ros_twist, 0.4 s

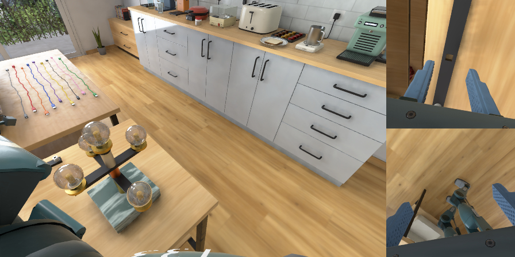R 330 -441 371, -1 -1 -100, -78 -62 1, 110. L 149 757 82, 0 0 -100, -39 -92 0, 45. Base. Head 28 42. Camera 103 39 583, 66 35 -67, 47 -88 0

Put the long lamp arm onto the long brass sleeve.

right_twist: {linear: {x: 0.000, y: 0.000, z: 0.000}, angular: {x: 0.00, y: 0.00, z: 0.00}}
right_gripper: {position: 0.110}
left_twist: {linear: {x: -0.008, y: 0.002, z: -0.002}, angular: {x: 0.00, y: 0.00, z: 0.00}}
left_gripper: {position: 0.045}
cmd_vel: {linear: {x: 0.000, y: 0.000}, angular: {z: 0.000}}
head: {pan: 0.00, tilt: 0.00}
